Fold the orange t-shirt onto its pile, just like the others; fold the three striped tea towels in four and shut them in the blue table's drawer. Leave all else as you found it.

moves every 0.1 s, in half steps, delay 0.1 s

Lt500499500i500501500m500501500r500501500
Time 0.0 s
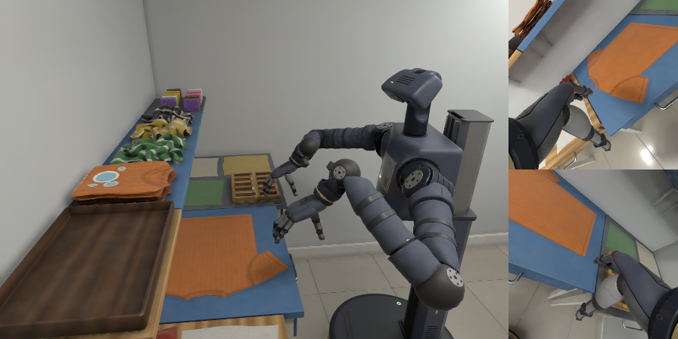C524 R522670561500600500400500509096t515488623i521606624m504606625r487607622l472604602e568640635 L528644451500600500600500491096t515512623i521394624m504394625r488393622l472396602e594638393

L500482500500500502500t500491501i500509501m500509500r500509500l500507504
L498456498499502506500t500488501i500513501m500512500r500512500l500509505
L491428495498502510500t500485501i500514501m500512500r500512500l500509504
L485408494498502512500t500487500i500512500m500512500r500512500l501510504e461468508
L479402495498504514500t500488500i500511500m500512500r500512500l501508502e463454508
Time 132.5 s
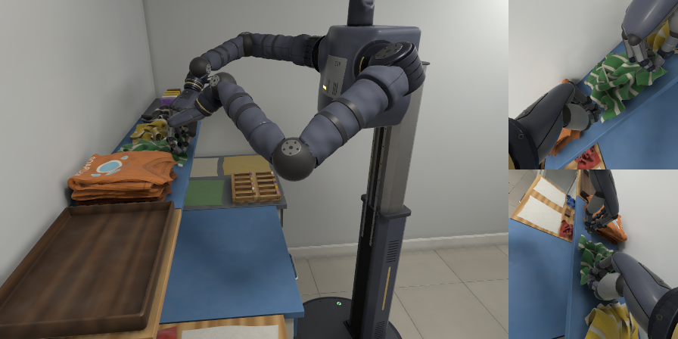C524 R442593529488599499466495406000t517548621i523557626m504554625r487551622l473552609e491533622 L446593489485599499599515494000t513458624i522450626m503450625r488449622l472447609e520577425

Li500499500
hold
hold
hold
hold
hold
Li501498500
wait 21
L500500500500508500500i501497501
L500500502498518498500t501502499i501494501m500498500r500496500l499496501
L501500504498528498500t501512500i501485502m500490500r500489500l499490501
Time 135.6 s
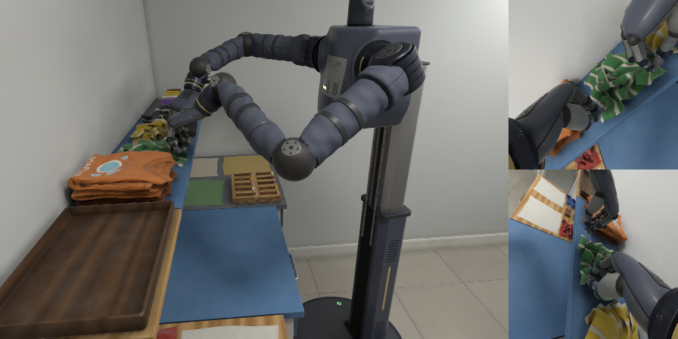C524 R442593529488599499466495406000t517548621i523557626m504554625r487551622l473552609e491533622 L446593489485599499598515492000t513458623i522451625m503450625r488449622l472447609e520577424

L499500504498534498500t500521500i501479501m500479502r500486500l500483501
L498500502498536498500t500519501i501480501m500485500r500484500l501485500
L499500504498536498500t500511501i499487499m501490500r500488500l501490499
L501500504496536499500t501503500i498494498l500495499
L501500504496536499500t501500500i498499499
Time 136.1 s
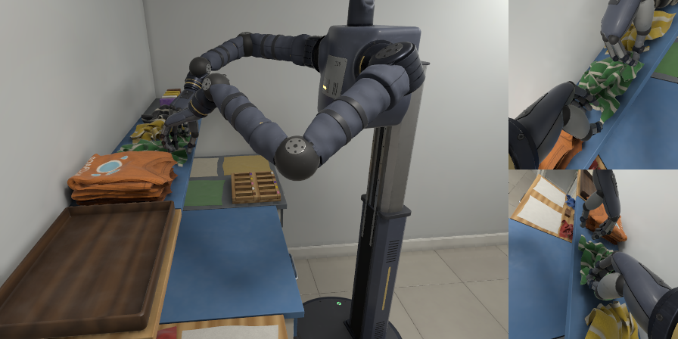C524 R442593529488599499466495406000t517548621i523557626m504554625r487551622l473552609e491533622 L445593490486599501591513462034t513479624i523429627m504431625r488430622l472428610e521575421

L499502504498536498500i499500499l500499500
L499502504498536498500e496482490
L499502504498536498500
L498502502498536498500t501499501i500501500
L499500504498536498500
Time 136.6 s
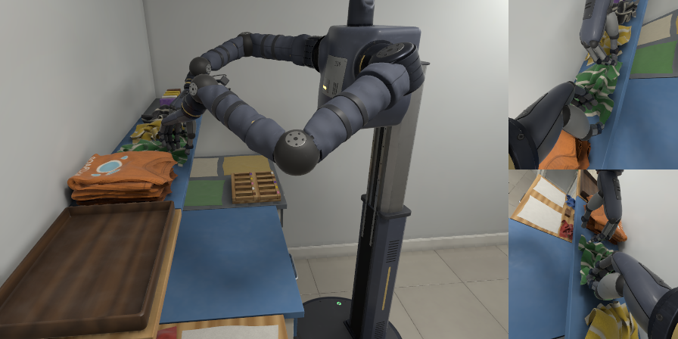C524 R442593529488599499466495406000t517548621i523557626m504554625r487551622l473552609e491533622 L445594491488599502573510432035t514479624i521428626m504429626r488428622l472426609e521571418

L499500504498536498500t501499500
L497502505498536498500
L494504503498536498500
L494508503498536498500
L494508503500536498500
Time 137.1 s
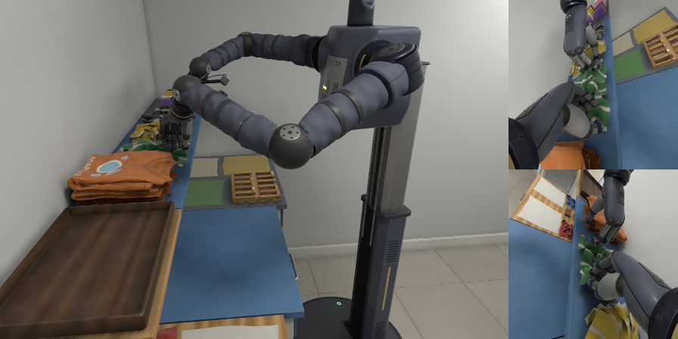C524 R442593529488599499466495406000t517548621i523557626m504554625r487551622l473552609e491533622 L444594492491600503545507411034t515478624i521429626m504429626r488428622l472426609e517568421

L494508503500534500500
L494510503500532500500
L496514501498520498500
L498518498
L500518498
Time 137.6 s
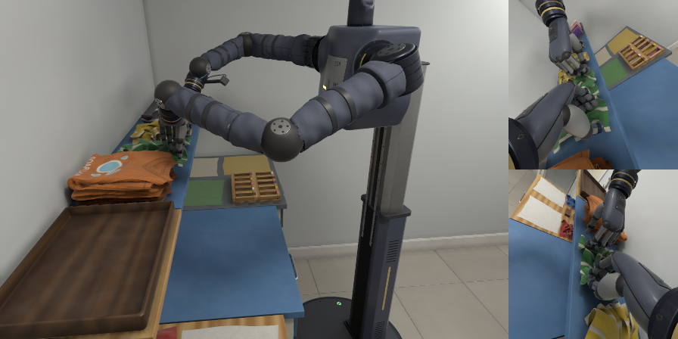C524 R442593529488599499466495406000t517548621i523557626m504554625r487551622l473552609e491533622 L443597493493600505517506402034t515478624i521429626m504429626r488428622l472426609e513567428

L500514498
L500508500
hold
hold
hold
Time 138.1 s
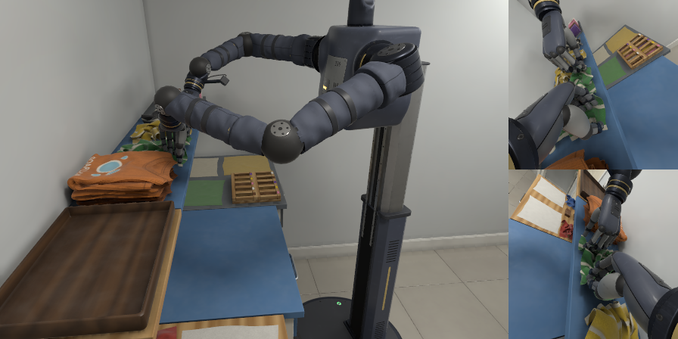C524 R442593529488599499466495406000t517548621i523557626m504554625r487551622l473552609e491533622 L443600493493600504517505402034t515478624i521429626m504429626r488428622l472426609e514568428

L500506500496500499500
L500510500491500497500
L500506502493500497500
L500502500
hold
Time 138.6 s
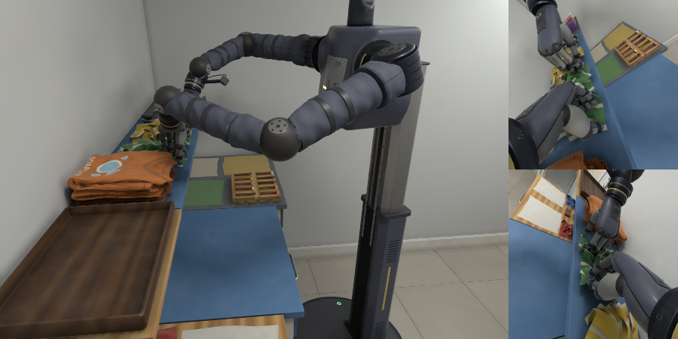C524 R442593529488599499466495406000t517548621i523557626m504554625r487551622l473552609e491533622 L443602493495600500517501402034t515478624i521429626m504429626r488428622l472426609e513567429

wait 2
L500504500
L500508500
L500508502
L500508500
Lm500499500
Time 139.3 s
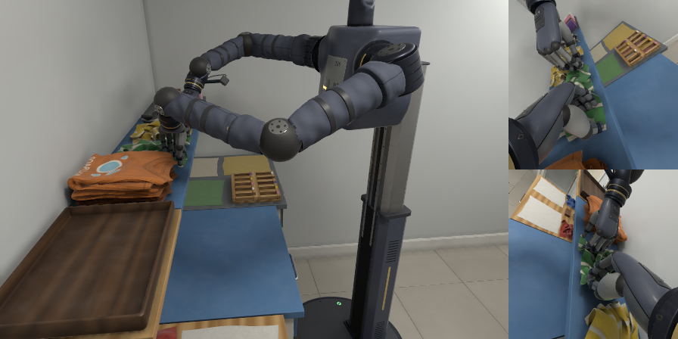C524 R442593529488599499466495406000t517548621i523557626m504554625r487551622l473552609e491533622 L443602493495600500518501402033t515478624i521429626m504429625r488428622l472426609e513568429

Li500499500
L500506500
Lt500498500i500501500m500501500r500503500l500502500
L500506498t500494499i500504499r500507500l500507500
L501506496t501487497i500508498m500504499
L501506494t502477494i499513497m500506498r500505500
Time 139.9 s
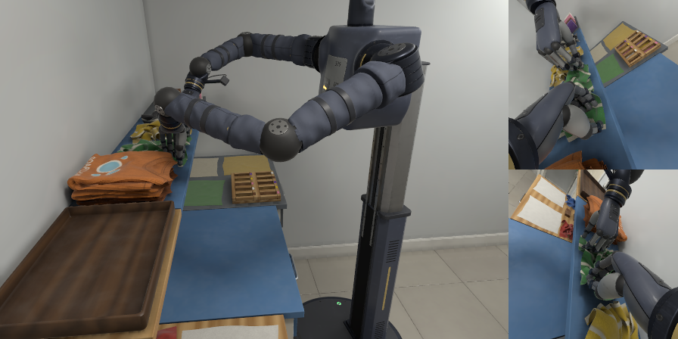C524 R442593529488599499466495406000t517548621i523557626m504554625r487551622l473552609e491533622 L443603493495600500517501402029t515475624i521431625m504430625r488432622l472431609e513568430

Lt503474491i499514496m500508498l500502500
L501504494t502479492i499512497m500508498r500503500l500503500
L501504494i500510497m500506499r500504500l500504500
L501504494i500511497m500505499r500505500l500505500
L501506494t502488495i500512496m500506499r500504500
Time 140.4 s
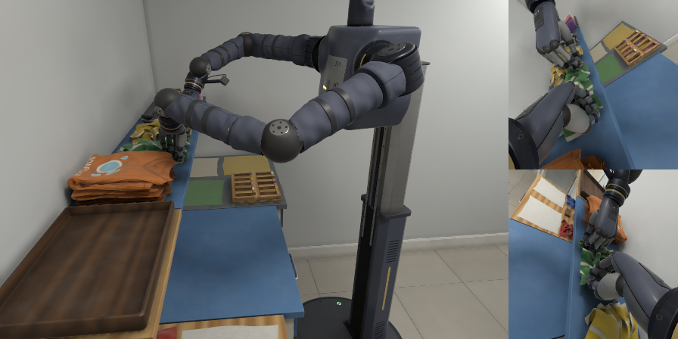C524 R442593529488599499466495406000t517548621i523557626m504554625r487551622l473552609e491533622 L443603492495600501517501402000t516454619i520441623m504439623r488438622l472436609e513568429

L501506492i500513496m500506499r500503500l500504500
L501506492t502487494m500506499r500503500
L501508492t502485493i499515495m500506498r500503500l500503500
L501508494t502484493m500506498r500503500
L501508494i499516495l501502500
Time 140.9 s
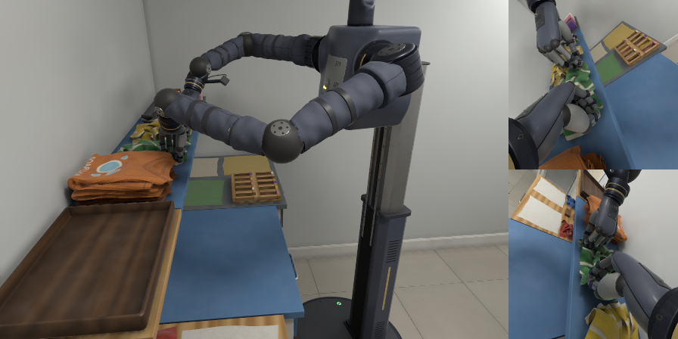C524 R442593529488599499466495406000t517548621i523557626m504554625r487551622l473552609e491533622 L443603491494600501517502402000t517454619i521441624m504442624r488444622l472442609e514568428

L501508492t502483492m501506498
Lt502482492i499517494m501506498r500502500l500502500
Lt502482491i498517493m501506498l500502500
Lt502482491i497518493m500507498r500502500l500502500
Lt502481491r500502500l500502500
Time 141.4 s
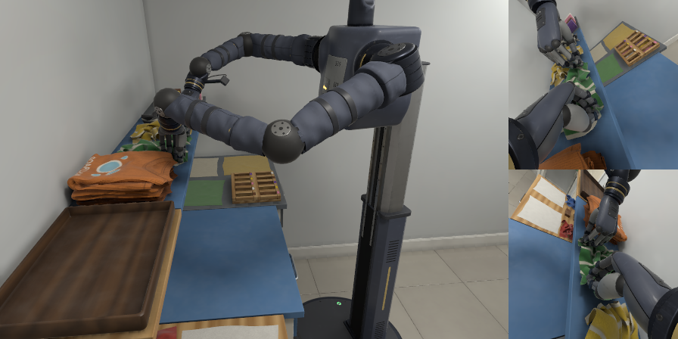C524 R442593529488599499466495406000t517548621i523557626m504554625r487551622l473552609e491533622 L443603490494600501518502402000t517453620i523442625m504444624r488446622l472444609e514568428

hold
Lt503480490i499519493m501507497r500502500l500502500
hold
Lt503480489i499520492m501508497
Lt503479489r500501500l500501500
hold
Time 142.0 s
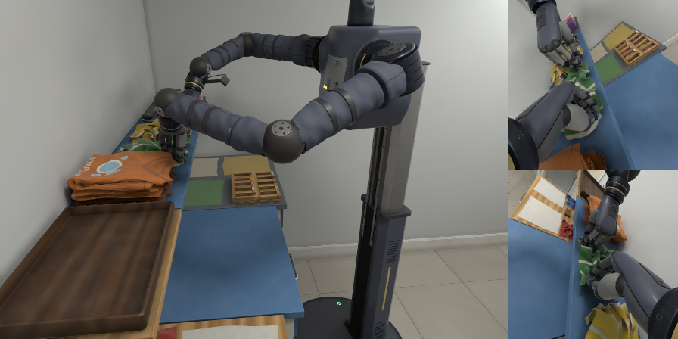C524 R442593529488599499466495406000t517548621i523557626m504554625r487551622l473552609e491533622 L443602490495600501517502402000t516454621i521442626m504445625r488449622l472447609e514568428

hold
Li500520492
hold
Lt503478489
Lm501508496r500501500l500501500
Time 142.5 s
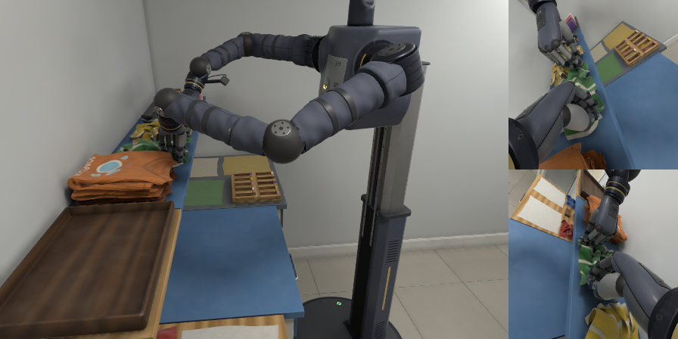C524 R442593529488599499466495406000t517548621i523557626m504554625r487551622l473552609e491533622 L443602490494600501518502402000t516454621i523444626m504446625r488450622l472448609e514568428

L502510498
R502498498 L502504498
R504496499 L502490500i496519492m500509496
R506492501 L504474501500496500500t503478488
R510486500500504500500 L508460501500486502500
R512482500498506500500 L512456500500476502500t504477488i499520491r500501500l500501500
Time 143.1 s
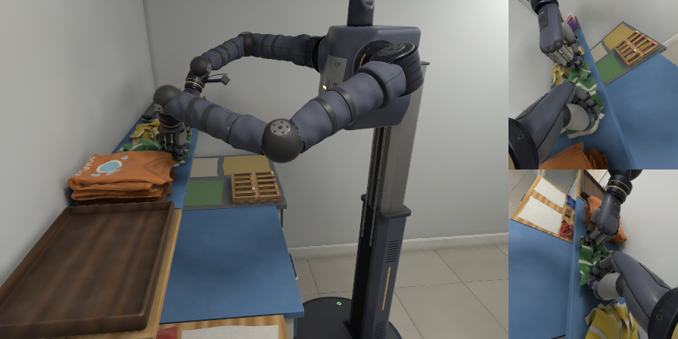C524 R443593529488599499466495406000t517548621i523557626m504554625r487551622l473552609e492533622 L443600490495600500519501402000t515454621i521444626m503446625r488451622l472449609e514567427

R514480500498508498500 L518456499501470504500
R514480498500508498500 L522460499501468504500
R514480498500510498500 L524466496502468502500
R516482500500510498500 L525470494502468502500
R520484499500512498500e507482507 L527474494502470502500
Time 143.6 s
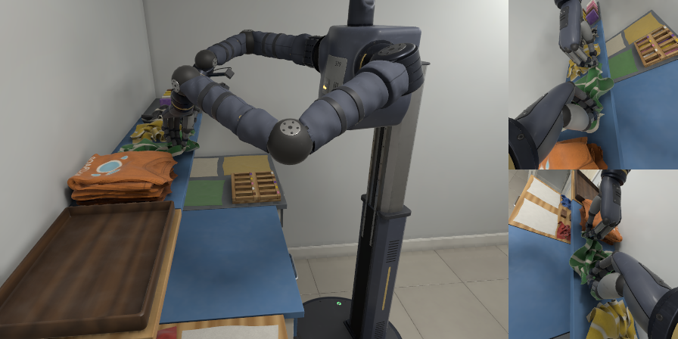C524 R447587528489599499459494409000t517548621i523557626m504554625r487551622l473552609e493531624 L448589490492600499545503411000t514454621i520443626m503445626r488452622l472450609e518565419

R524484498500512498500e504482501 L530480495502474500500
R522486499500510498500e505492505 L530486495502480500500
R516492500500506498500 L521490495500486500500
R508498499
L500500500
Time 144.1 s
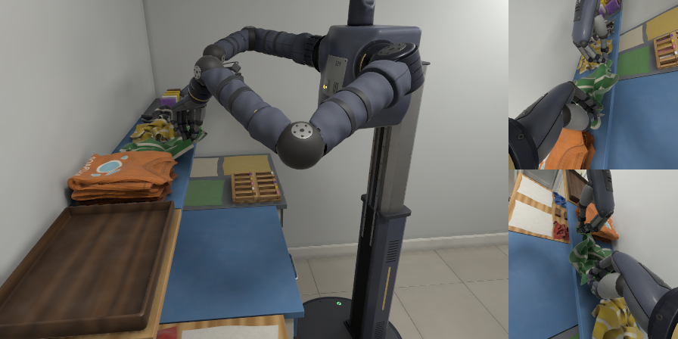C524 R452583528491600499450494413000t517548621i523557626m504554625r487551622l473552609e494528625 L455583488491600499564505423000t514454621i520443626m503445626r488452622l472450609e522565413

hold
hold
hold
hold
hold
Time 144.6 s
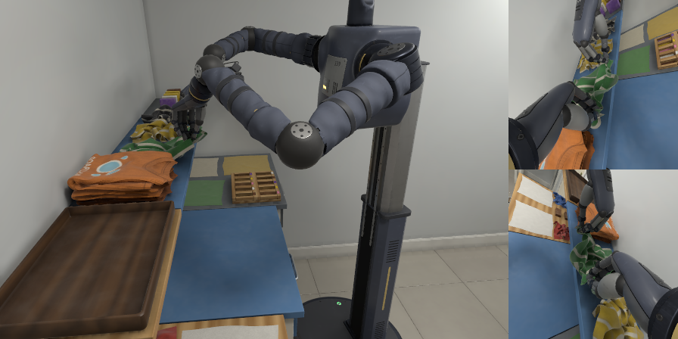C524 R452583528491600499450495413000t517548621i523557626m504554625r487551622l473552609e494528625 L455583488492600499564504423000t514454621i520443626m503445626r488452622l472450609e522565413

hold
B498500500
B489500500
R502498502 B476500500
B463500500
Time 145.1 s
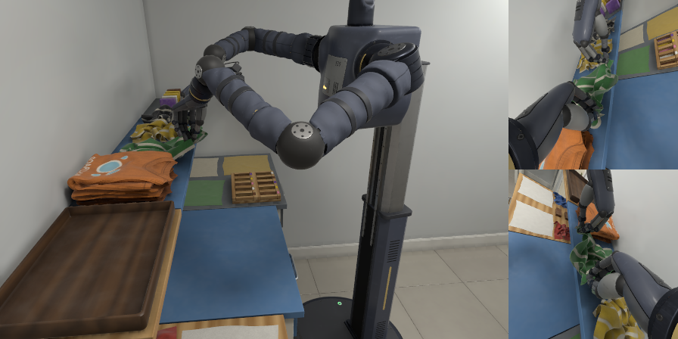C524 R453584528491600499450495413000t517548621i523557626m504554625r487551622l473552609e496528626 L456584488492600499564504423000t514454621i520443626m503445626r488452622l472450609e524565414

B452500500
B444500500
B441500500
B442500499
B446500499
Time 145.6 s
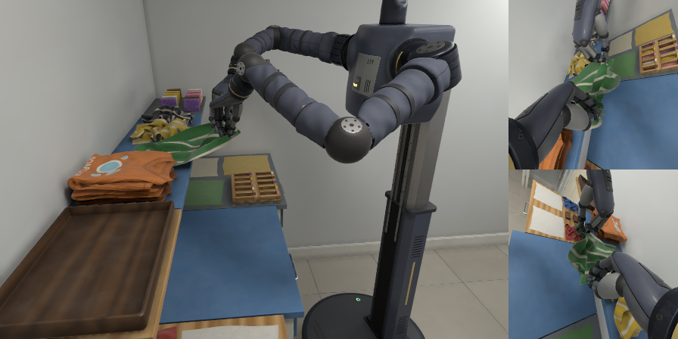C524 R481583535491600499451494413000t517548621i523557626m504554625r487551622l473552609e522528632 L484583495491600499564504423000t514454621i520443626m503445626r488452622l472450609e550565420

B453500500
B464500500
B477500500
B490500500
hold
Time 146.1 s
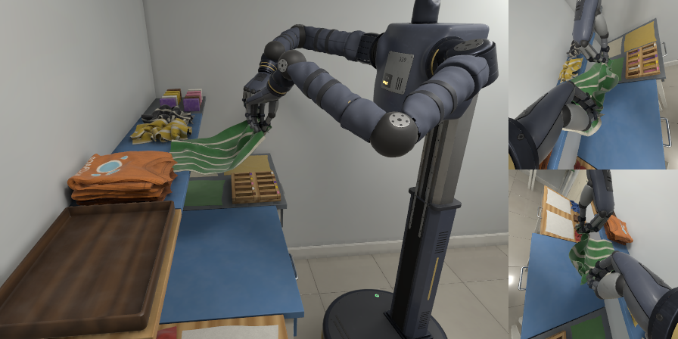C524 R503583541491600499450494413000t517548621i523557626m504554625r487550622l473552609e545528638 L507583501491600499564505423000t514454621i520443626m503445626r488452622l472450609e572565425

hold
hold
hold
hold
hold
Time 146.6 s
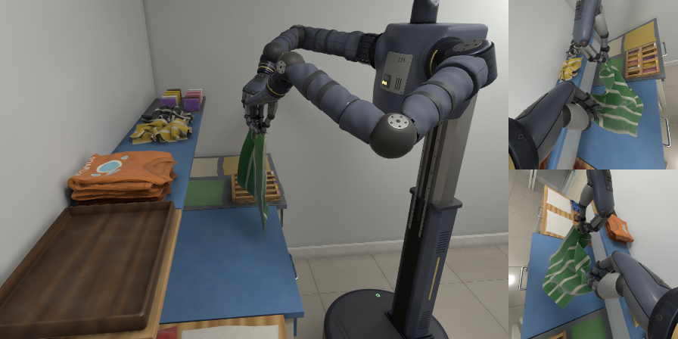C524 R502584541491600499450495413000t517548621i523557626m504554625r487550622l473552609e545528638 L505584500492600499564504423000t514454621i520443626m503445626r488452622l472450609e572565426

hold
hold
hold
hold
hold
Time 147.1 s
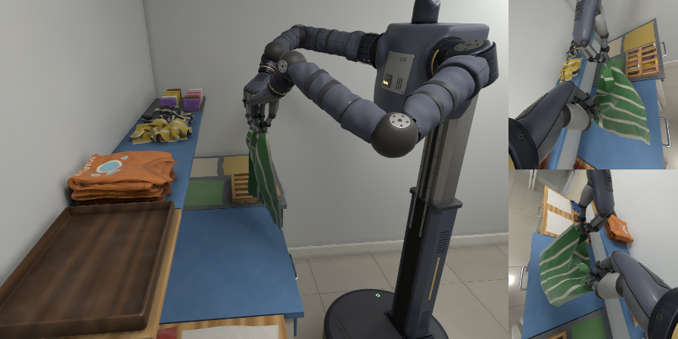C524 R502584541491600499450495413000t517548621i523557626m504554625r487550622l473552609e545528638 L506584501492600499564504423000t514454621i520443626m503445626r488452622l472450609e572565426

hold
hold
hold
hold
hold
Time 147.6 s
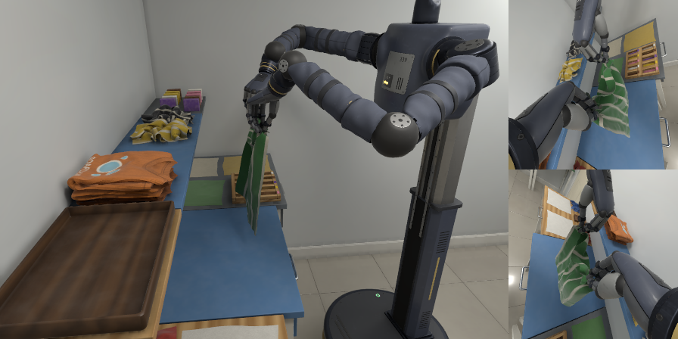C524 R503583541491600499450495413000t517548621i523557626m504554625r487550622l473552609e545528638 L506583501492600499564504423000t514454621i520443626m503445626r488452622l472450609e572565426

hold
hold
hold
hold
hold
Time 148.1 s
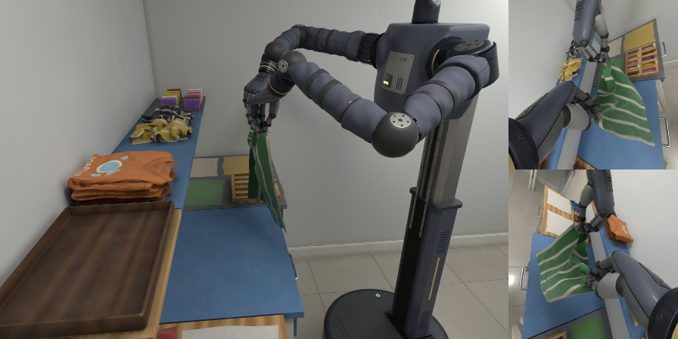C524 R503583541491600499450495413000t517548621i523557626m504554625r487550622l473552609e545528638 L506583501492600499564504423000t514454621i520443626m503445626r488452622l472450609e572565426

hold
hold
hold
hold
hold
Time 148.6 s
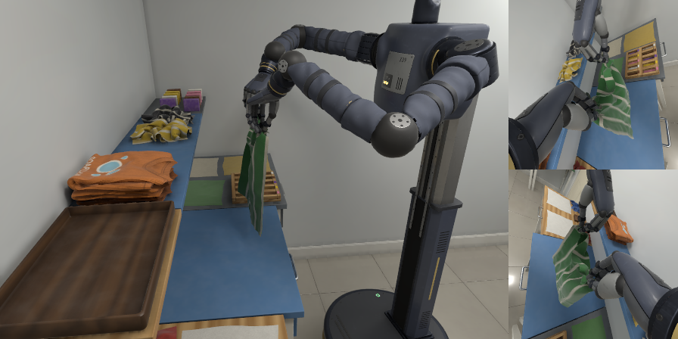C524 R503583541491600499450495413000t517548621i523557626m504554625r487550622l473552609e545528638 L506583501492600499564504423000t514454621i520443626m503445626r488452622l472450609e572565426

hold
hold
hold
hold
hold
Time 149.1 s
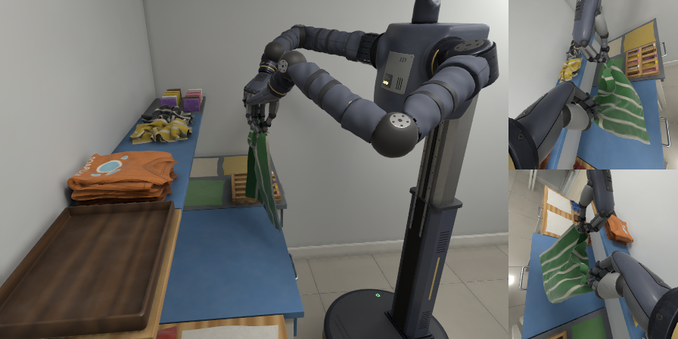C524 R503583541491600499450495413000t517548621i523557626m504554625r487550622l473552609e545528638 L506583501492600499564504423000t514454621i520443626m503445626r488452622l472450609e572565426

hold
hold
hold
hold
hold
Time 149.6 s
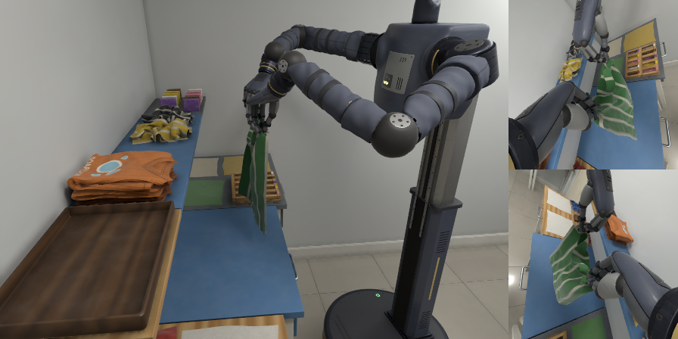C524 R503583541491600499450495413000t517548621i523557626m504554625r487550622l473552609e545528638 L506583501492600499564504423000t514454621i520443626m503445626r488452622l472450609e572565426

hold
hold
hold
hold
hold
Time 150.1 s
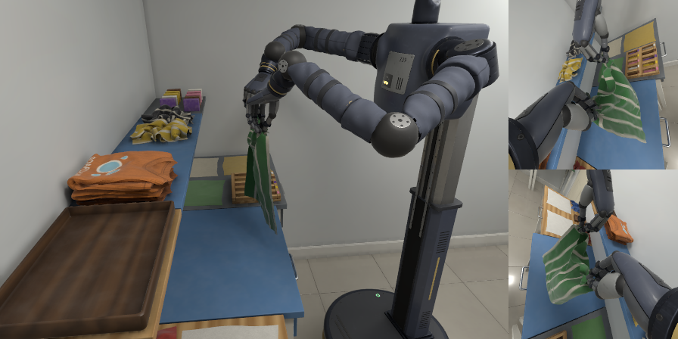C524 R503583541491600499450495413000t517548621i523557626m504554625r487550622l473552609e545528638 L506583501492600499564504423000t514454621i520443626m503445626r488452622l472450609e572565426

hold
hold
hold
hold
hold
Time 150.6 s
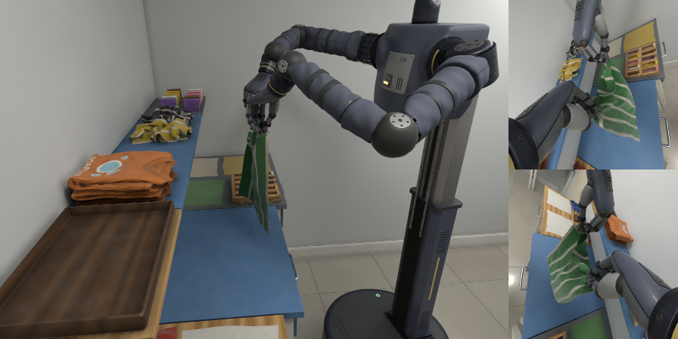C524 R503583541491600499450495413000t517548621i523557626m504554625r487550622l473552609e545528638 L506583501492600499564504423000t514454621i520443626m503445626r488452622l472450609e572565426

hold
hold
hold
hold
hold
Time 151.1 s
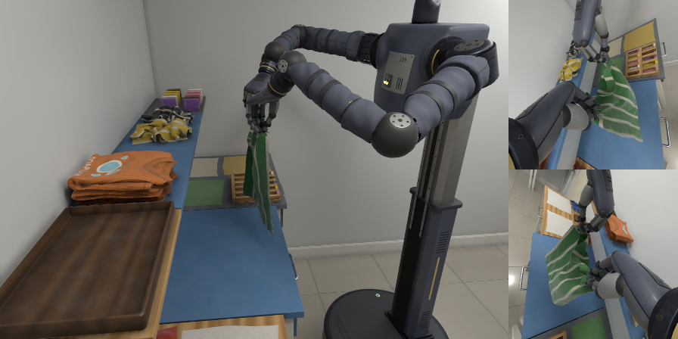C524 R503583541491600499450495413000t517548621i523557626m504554625r487550622l473552609e545528638 L506583501492600499564504423000t514454621i520443626m503445626r488452622l472450609e572565426

hold
hold
hold
hold
hold
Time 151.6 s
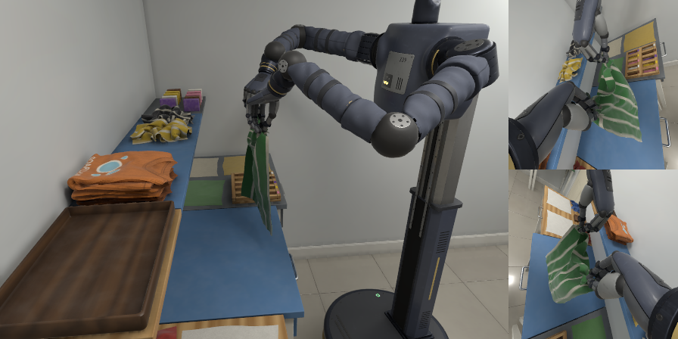C524 R503583541491600499450495413000t517548621i523557626m504554625r487550622l473552609e545528638 L506583501492600499564504423000t514454621i520443626m503445626r488452622l472450609e572565426

hold
hold
hold
hold
hold
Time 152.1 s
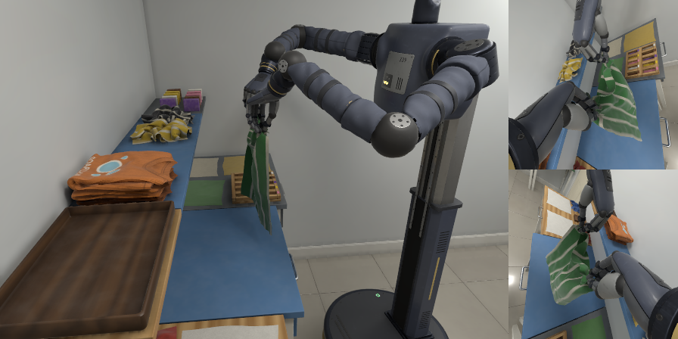C524 R503583541491600499450495413000t517548621i523557626m504554625r487550622l473552609e545528638 L506583501492600499564504423000t514454621i520443626m503445626r488452622l472450609e572565426

hold
hold
hold
hold
R510496488 L512496486
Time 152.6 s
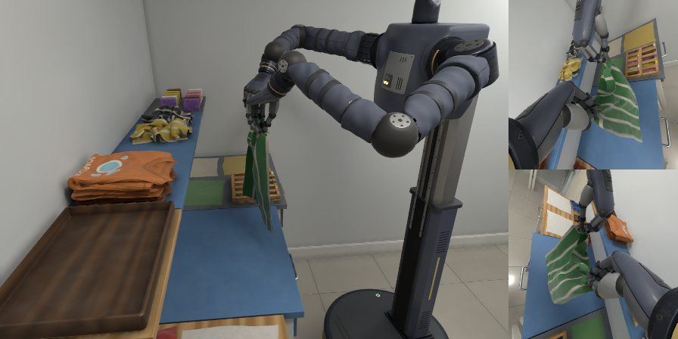C524 R503583541491600499450495413000t517548621i523557626m504554625r487550622l473552609e545528638 L506583501492600499564504423000t514454621i520443626m503445626r488452622l472450609e572565426

R523492476500500498500 L524492470
R531486465 L534486456502500498500
R538482456502500498500 L540484447501500496500
R539482451 L542484445
R537484454500500498500 L540484445500498498500
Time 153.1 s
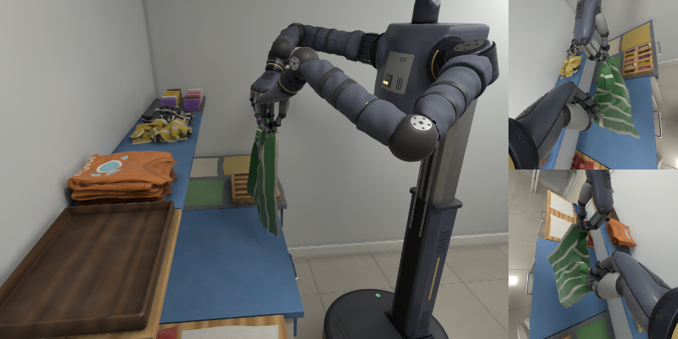C524 R510580532493600500450496413000t517548621i523557626m504554625r487550622l473552609e542526633 L514580490493600499564504423000t514454621i520443626m503445626r488452622l472450609e579564418

R538484456499500496500e480478463 L538484446499498496500
R538484456499498496500 L538484447
R537486454 L538486446501500496500
R537484452500500498500 L538484444
R535484450501500496500 L538484444
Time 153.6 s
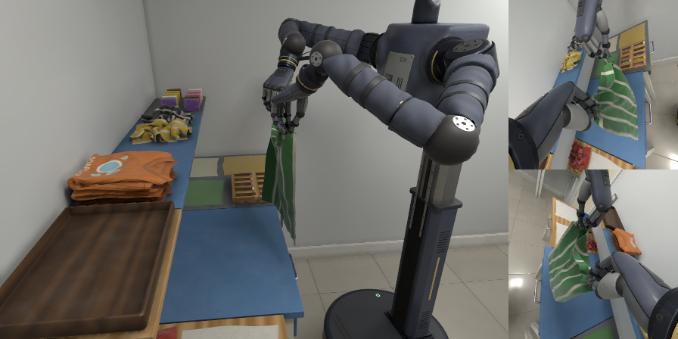C524 R520576519495600499451497413000t517548621i523557626m504554625r487550622l473552609e536522623 L524576475495600500565503424000t514454621i520443626m503445626r488452622l472450609e591562407

R535486452 L536486444499500496500
R535486452500500498500 L536486444
R533486452500500498500e486480448 L534486444499500496500
R530486457500500498500e490478449 L530488447501500496500
R528488461500500498500 L527488453
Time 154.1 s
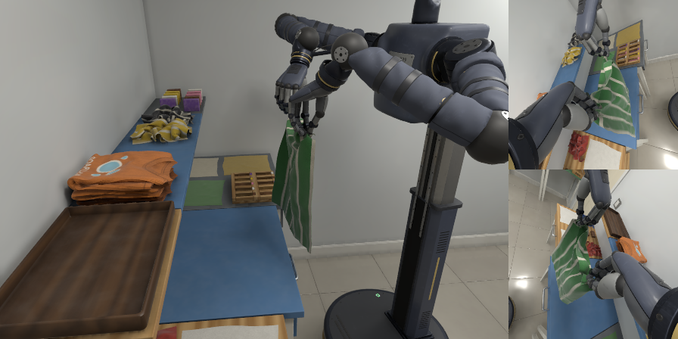C524 R530572506498600500451499413000t517548621i523557626m504554625r487550622l473552609e531517608 L534572459498600500565501424000t514454621i520443626m503445626r488452622l472450609e606558399

R521490466500500498500 L522490462500500498500
R514494475500500498500 L516494473
R506496489 L506496487500500498500
R502498500
hold
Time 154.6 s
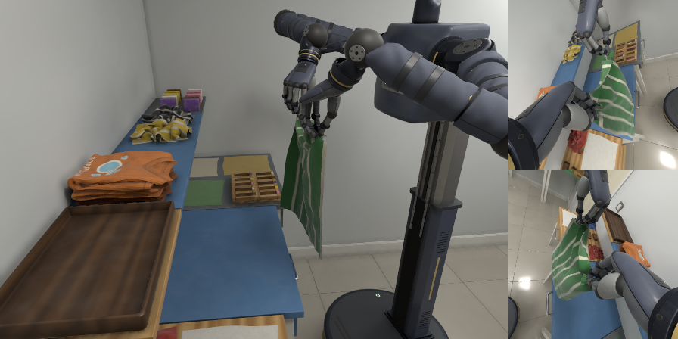C524 R534570499499600500451500413000t517548621i523557626m504554625r487550622l473552609e529514600 L539570451499600500565501424000t514454621i520443626m503445626r488452622l472450609e615555395

L500500502
hold
hold
hold
hold
